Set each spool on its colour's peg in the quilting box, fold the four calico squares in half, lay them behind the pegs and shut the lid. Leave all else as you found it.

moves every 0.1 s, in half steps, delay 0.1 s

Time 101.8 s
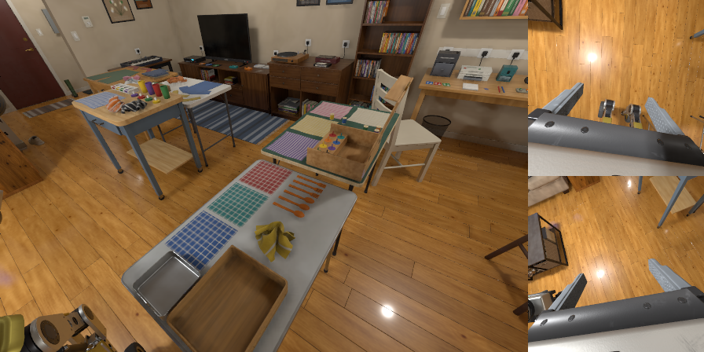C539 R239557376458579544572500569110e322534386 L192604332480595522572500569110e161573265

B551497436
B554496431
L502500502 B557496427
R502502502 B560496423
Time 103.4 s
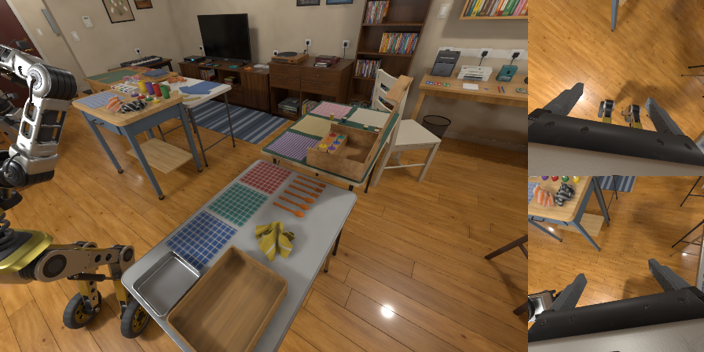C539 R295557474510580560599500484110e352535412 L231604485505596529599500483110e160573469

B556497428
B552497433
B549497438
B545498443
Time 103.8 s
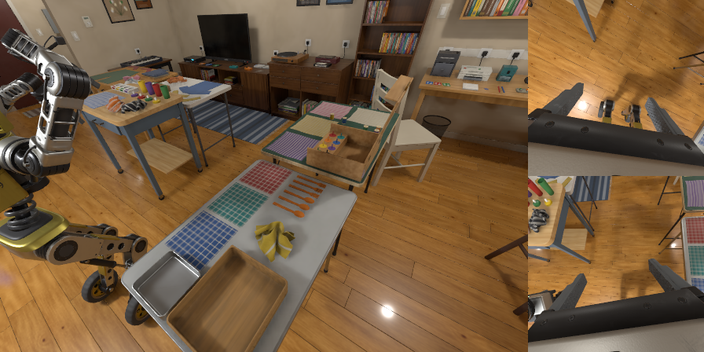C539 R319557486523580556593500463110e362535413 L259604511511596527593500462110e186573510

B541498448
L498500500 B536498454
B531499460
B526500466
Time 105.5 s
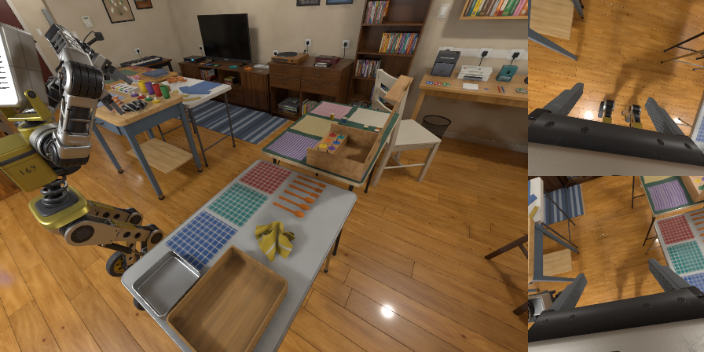C539 R350557493536580549581500441110e373534412 L297604532518595524580500440110e226573550

B511500500
B517500500
B522500500
B527500500
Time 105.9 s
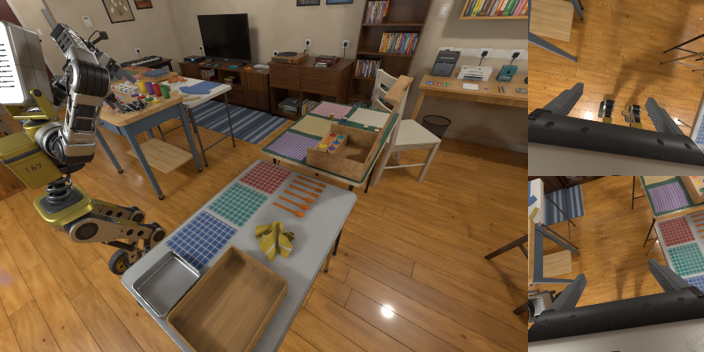C539 R353557498536579549581500441110e375534416 L300604536518595524580500440110e229573554

B532500500
B537500500
B541500500
B545500500
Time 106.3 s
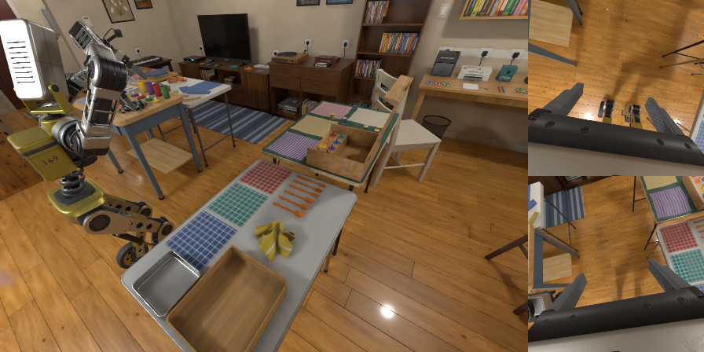C539 R361557509536579549581500441110e383534426 L309604548518595524580500440110e237573564

B549500500
B554500500
B557500500
B560500500
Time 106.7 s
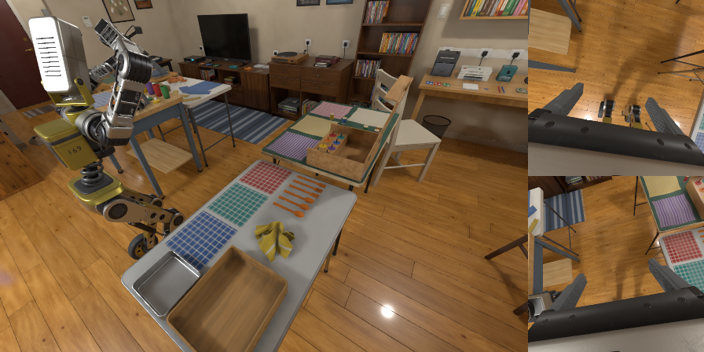C539 R374557526536579549581500441110e395534443 L322604565518595524580500440110e249573581

B563500500
B567500500
B569500500
B571500500
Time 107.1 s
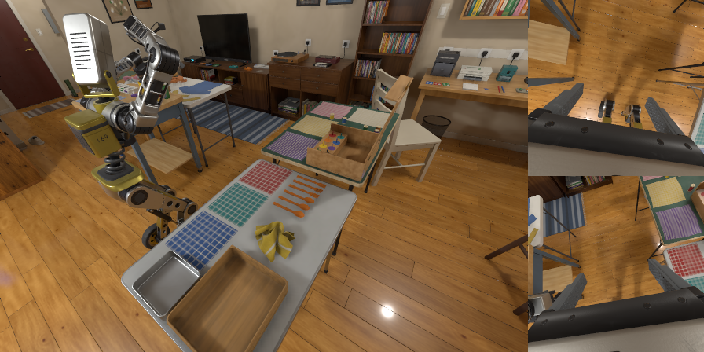C539 R390557549536579549581500441110e411534465 L338604587518595524580500440110e265573603

B573500500
B574500500
B575500500
B576500500
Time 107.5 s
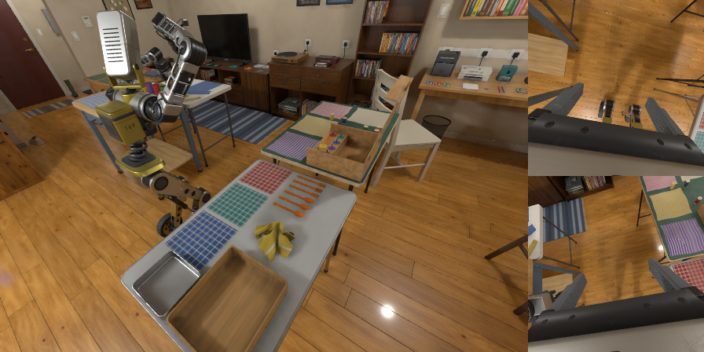C539 R409557574536580549581500441110e430534490 L357604613518596524580500440110e283573628

B576500500
B576500500
B576500500
B575500500
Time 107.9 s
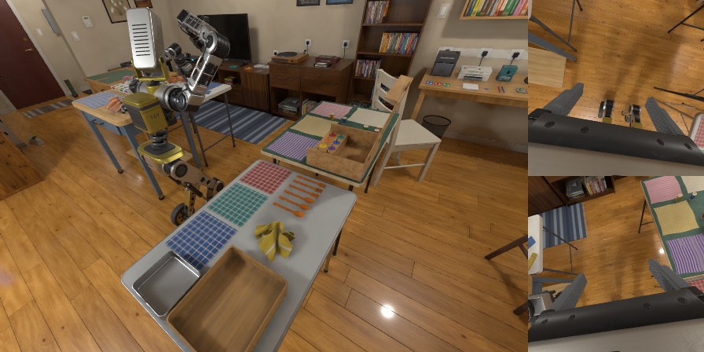C539 R428557600536580549581500441110e449534516 L376604639518595524580500440110e302573654

B574500500
B573500500
B571500500
B569500500
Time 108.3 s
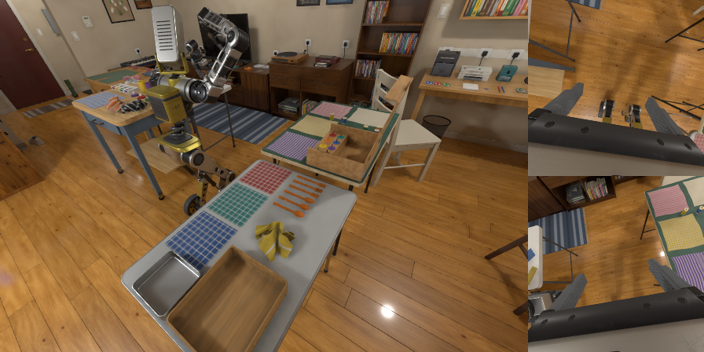C539 R447557626536580549581500441110e468534542 L395604664518596524580500440110e321573679

B566500500
B563500500
B560500500
B557500500
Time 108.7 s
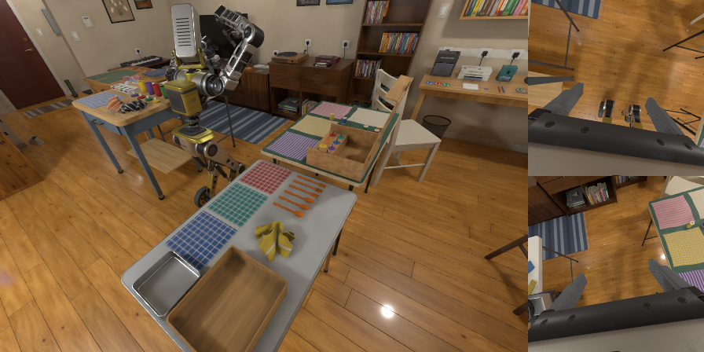C539 R464557648536580549581500441110e485534565 L411604687518596524580500440110e338573702

B553500500
B549500500
B545500500
B541500500
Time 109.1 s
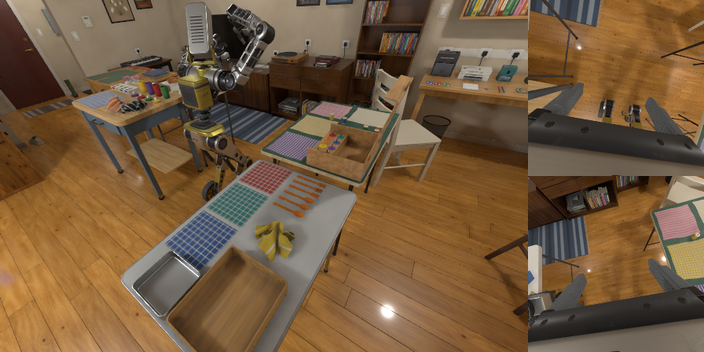C539 R477557666536580549581500441110e498534583 L425604705518596524580500440110e352573721

B536500500
B532500500
B527500500
B522500500
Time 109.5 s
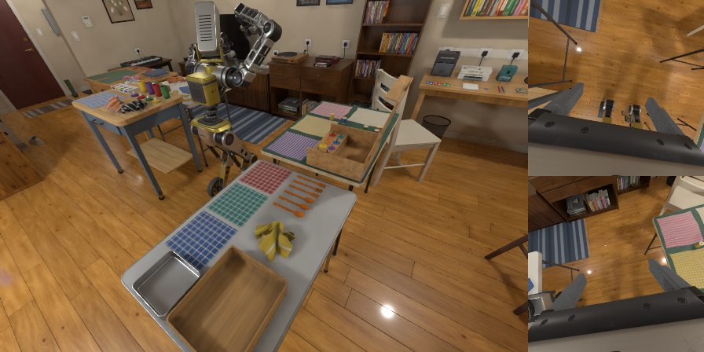C539 R486557678536580549581500441110e508534596 L433604717518596524580500440110e361573734

B516500500
B511500500
B506500500
B502500498
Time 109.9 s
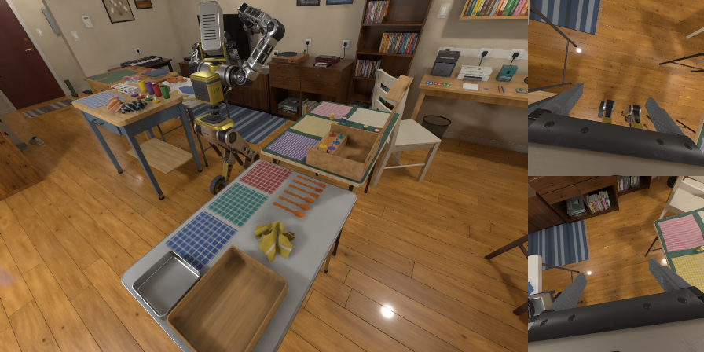C539 R489557683536580549581500441110e512534602 L437604722518596524580500440110e366573740

B501500494
B503500487
B506500480
B508500473
